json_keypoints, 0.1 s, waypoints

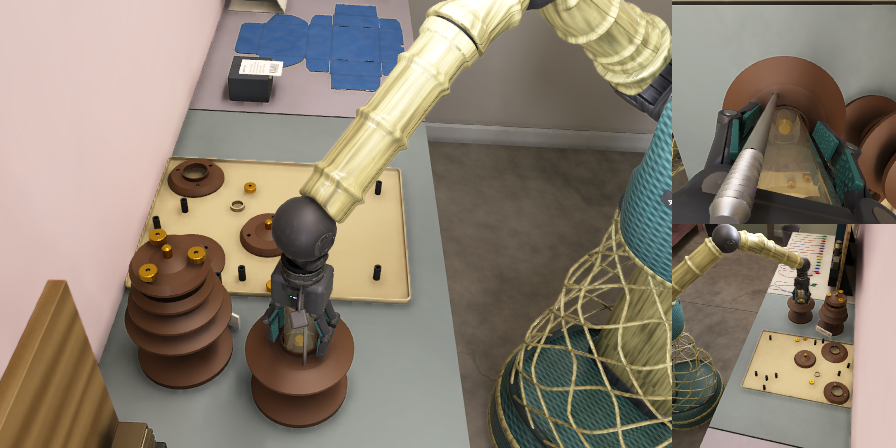R 905 -117 951, 1 -1 -100, 67 -74 1, 70. Base. Camera 1189 420 1765, -39 -62 -69, -87 49 5
{"arm": {"points": [904.8, -114.9, 1070.9, 875.4, -83.3, 950.3, 935.6, -150.1, 951.6]}, "base": [0.0, 0.0, 0.000]}

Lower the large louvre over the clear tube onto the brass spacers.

{"arm": {"points": [905.0, -116.3, 1070.7, 875.2, -83.9, 950.3, 935.1, -150.7, 951.0]}}
